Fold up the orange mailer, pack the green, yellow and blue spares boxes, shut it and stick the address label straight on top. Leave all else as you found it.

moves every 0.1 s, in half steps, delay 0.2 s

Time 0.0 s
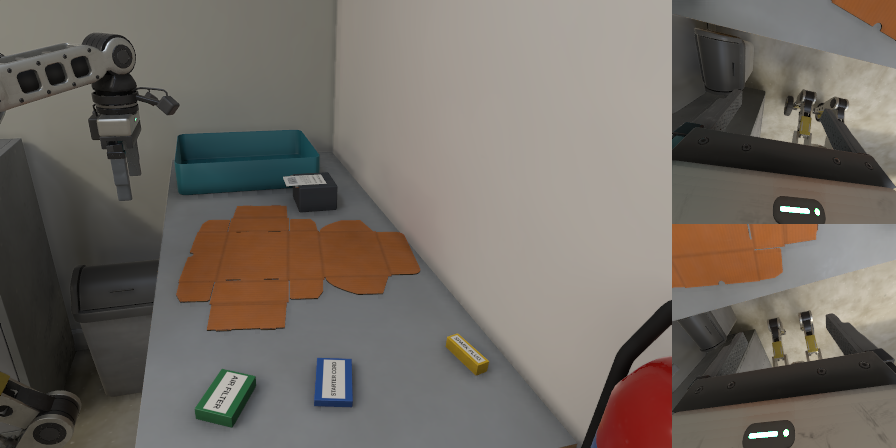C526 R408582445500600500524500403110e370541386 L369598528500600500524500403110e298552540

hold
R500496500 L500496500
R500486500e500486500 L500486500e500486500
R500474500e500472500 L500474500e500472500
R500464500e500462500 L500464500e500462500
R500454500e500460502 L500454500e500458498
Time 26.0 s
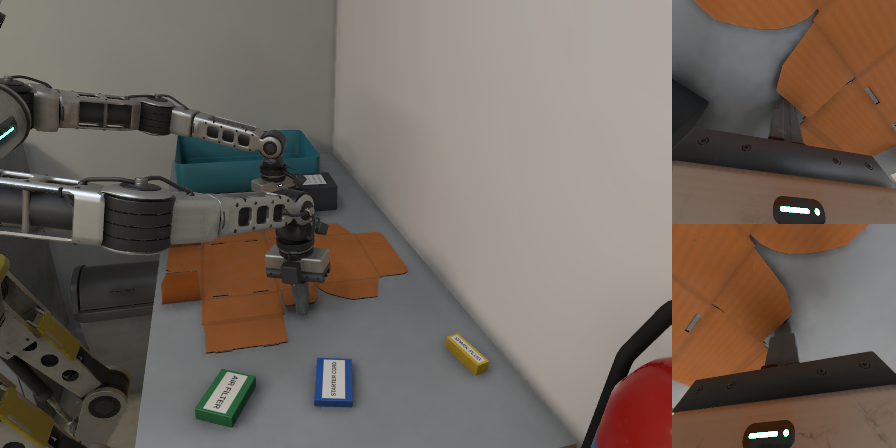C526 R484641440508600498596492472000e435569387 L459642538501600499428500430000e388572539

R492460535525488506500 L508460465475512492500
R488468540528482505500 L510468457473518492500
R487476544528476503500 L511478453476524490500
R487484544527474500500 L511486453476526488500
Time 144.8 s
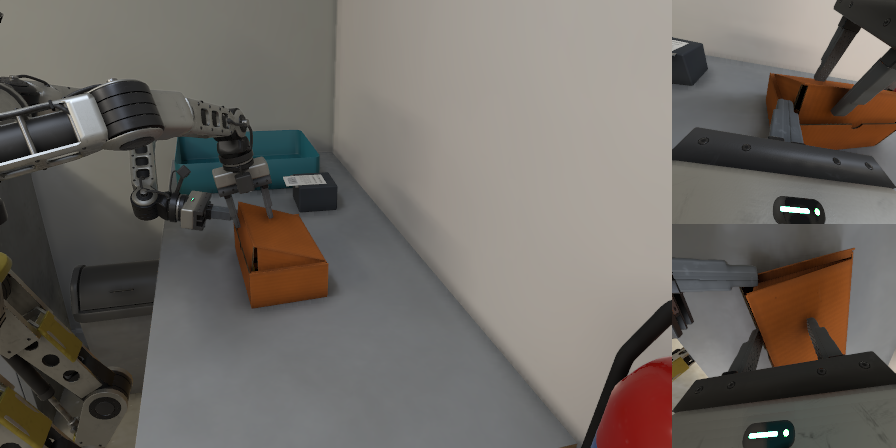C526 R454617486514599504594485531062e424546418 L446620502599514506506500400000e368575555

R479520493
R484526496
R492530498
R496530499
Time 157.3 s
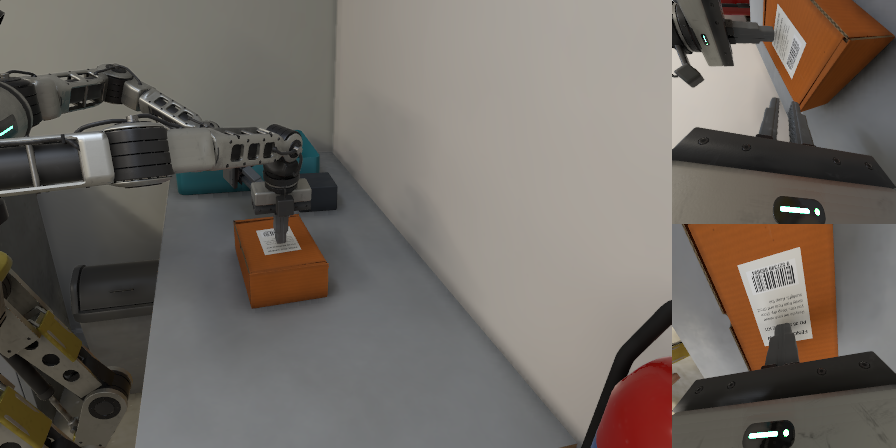C526 R469620474496599513595500531000e429554409 L457606511571543445485586548015e354558563

R497528514e492520517
R499526504
R500518500
R500514500
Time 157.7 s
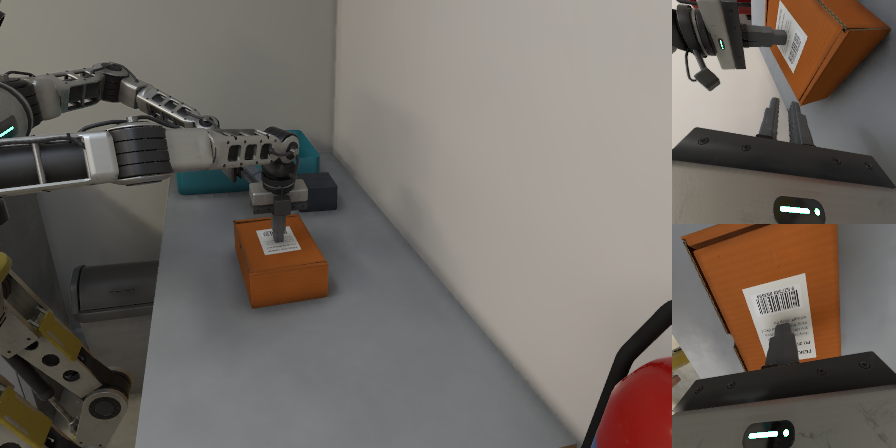C526 R468623477496599514595500531000e427557414 L456605512571543444485586548015e353558563

R500498502
R496482507
R490476526
R486484542
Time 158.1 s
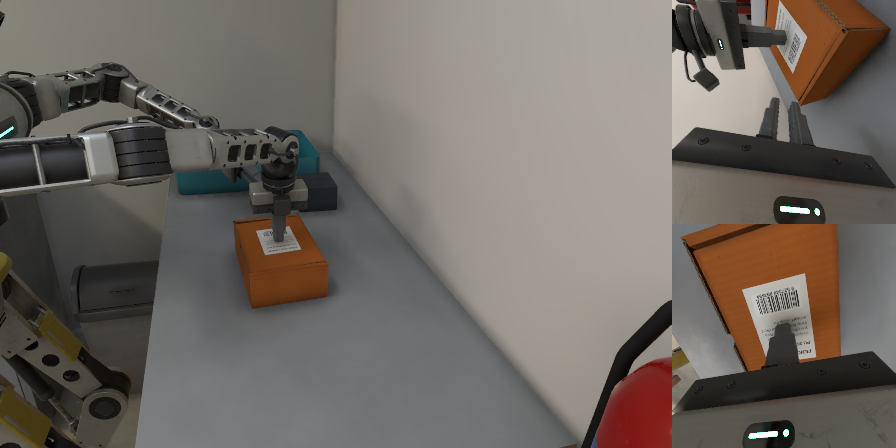C526 R468621478496599513595500531000e427556414 L457606512571543444484586548015e353558563

R488506540 L500500500
R491522529
R494526515
R499524506
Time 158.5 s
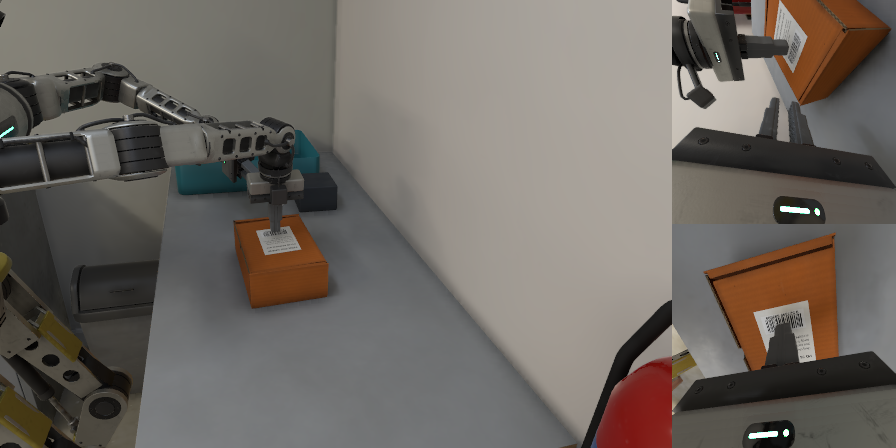C526 R465622486495599513595500531000e421559424 L457606512571543444485586548015e353558563

R502518500
hold
hold
hold
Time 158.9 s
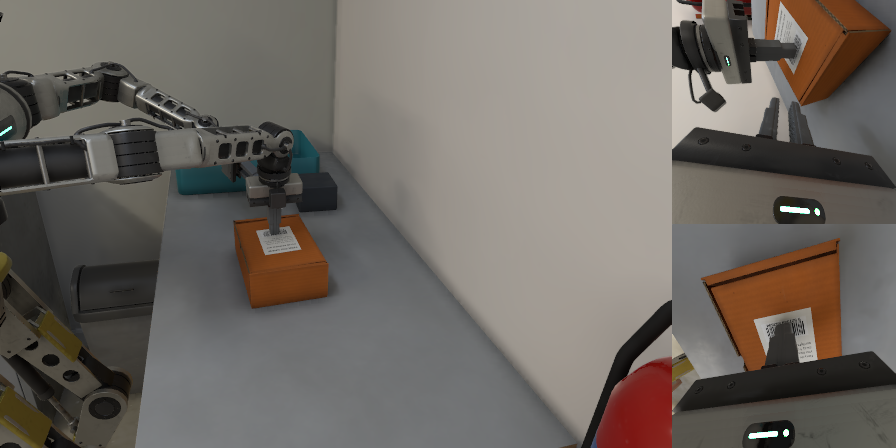C526 R465623487496599513595500531000e419561426 L456605512571543445485586548015e353558563

hold
hold
L503502503
hold
hold
L504502501
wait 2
R500490500 L498488516500500502520
R501462496 L493472529500500502540
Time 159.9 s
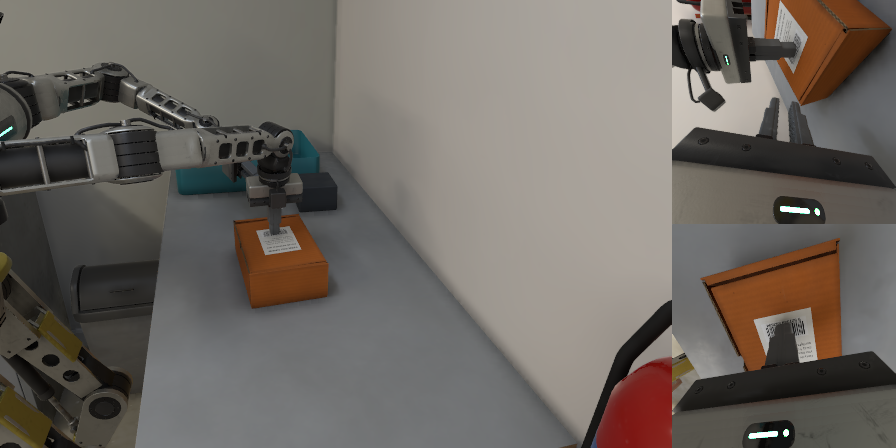C526 R465623487496599513595500531000e419561426 L457606512571543444485586548015e353558563

R503434478e528440451 L487460538500500500540
R502424455500500500532e538430429 L484456539500500500532
R506436432 L489460538
R507448417500500500540 L491468531
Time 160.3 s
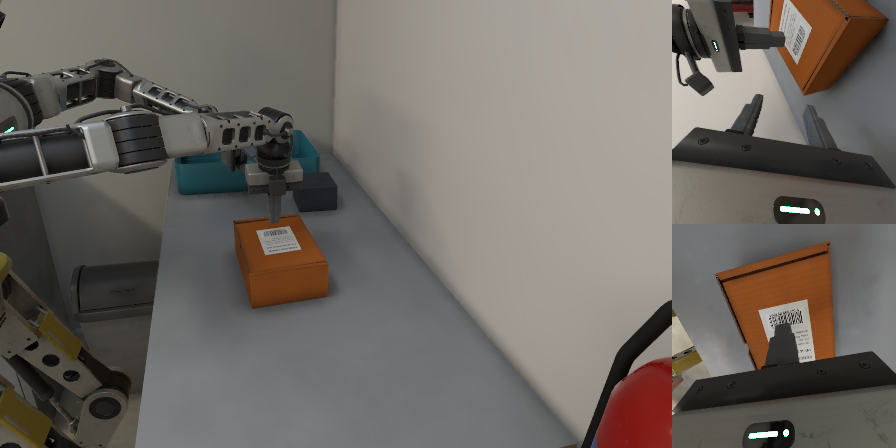C526 R465611482496599513595500531000e425550417 L454598520571544444484586548080e347555564

R505452411500500500532 L494482517
R505452411500500500540e514456407 L499492506
R506454413e504458415
R506458417
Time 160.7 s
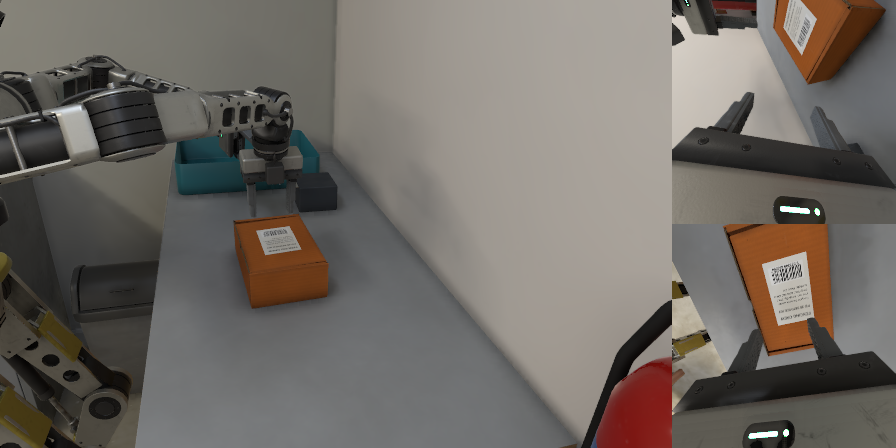C526 R467600463497599513595499531080e431540394 L453593524571544445484586548080e344555564

R505464427
R503470443
R502484467 L500502500
R500496490
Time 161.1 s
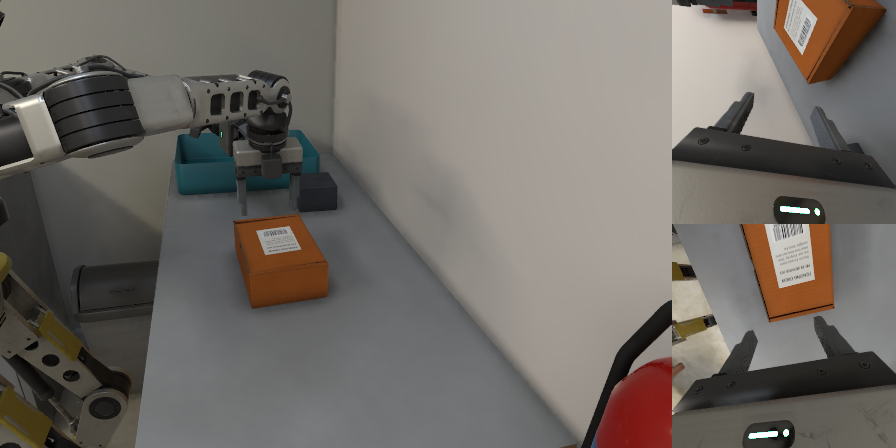C526 R468592447497599513595499531080e430534379 L453593524571544444484586548080e344554564

hold
hold
hold
hold
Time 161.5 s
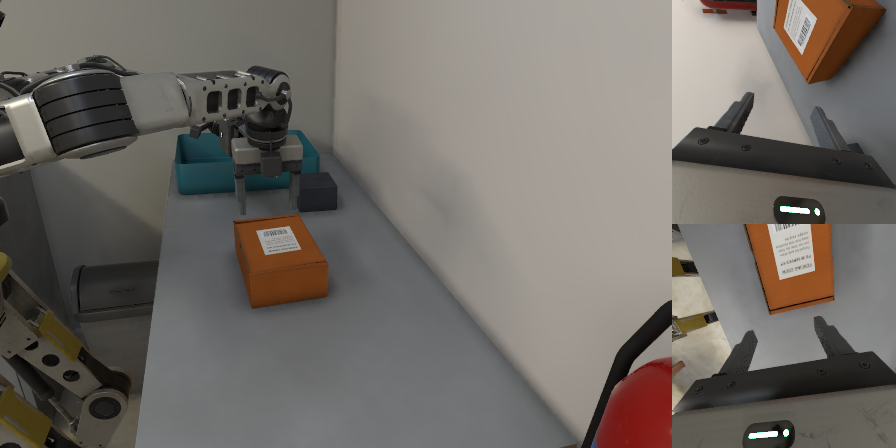C526 R468591446496599513595500531080e430534378 L453593524571544444484586548080e344555564

L498500500
L498498500
hold
hold
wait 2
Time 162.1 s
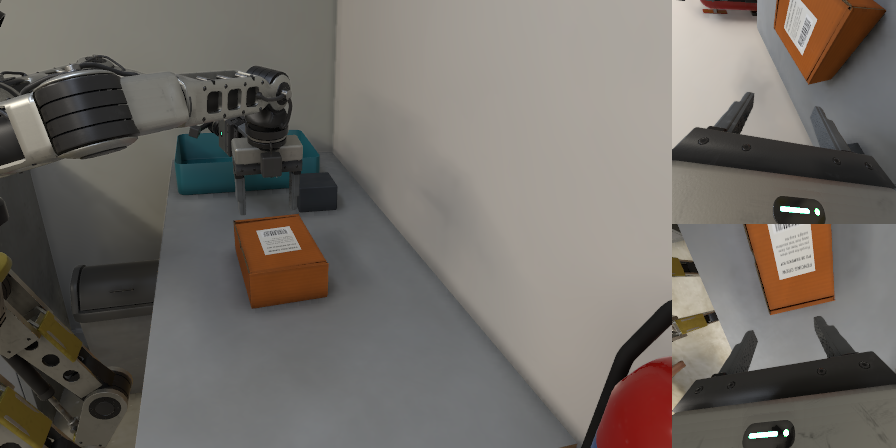C526 R468591446496599513595500531080e430534378 L453593524571544444484586548080e344554564

hold
hold
hold
hold
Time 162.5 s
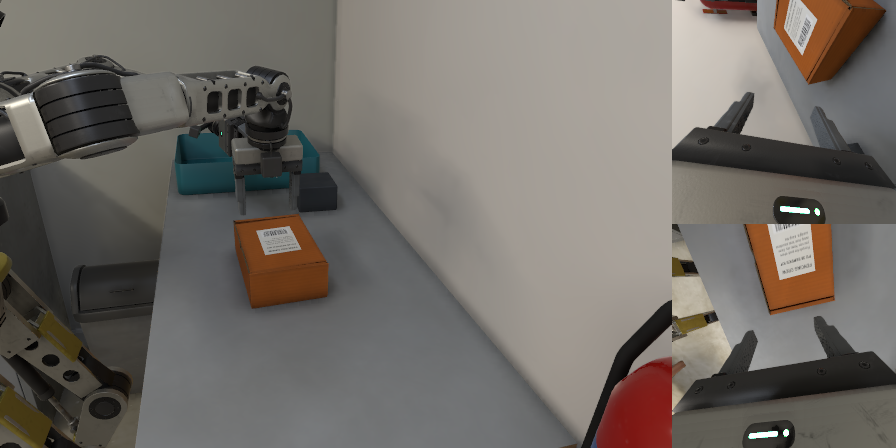C526 R468591446496599513595500531080e430534378 L453593524571544444484586548080e344554564

hold
hold
hold
hold
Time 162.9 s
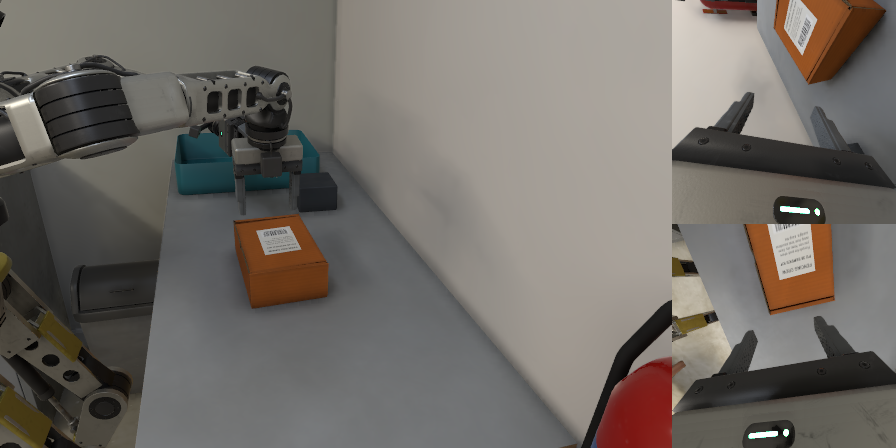C526 R468591446496599513595500531080e430534378 L453593524571544444484586548080e344554564

done
